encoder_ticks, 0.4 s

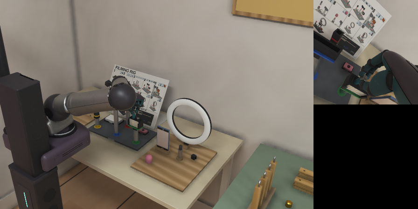R joints 82 68 86 129 71 -47 -119, 468 -72 946, 3 2 -100, 100 1 3, 6, tips 15 35 124, 24 55 126, 6 57 125, -10 43 56, -22 42 51. Torso joints 703. Base. Camera -679 -1016 1781, 72 50 -47, 58 -81 2
2985,2818,3024,3514,2853,1509,691,6,15,35,124,24,55,126,6,57,125,-10,43,56,-22,42,51,703,0,0,2048

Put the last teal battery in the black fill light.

2972,2846,2992,3516,2799,1507,716,0,15,42,122,23,53,125,6,52,123,-10,43,57,-21,41,52,703,0,0,2048
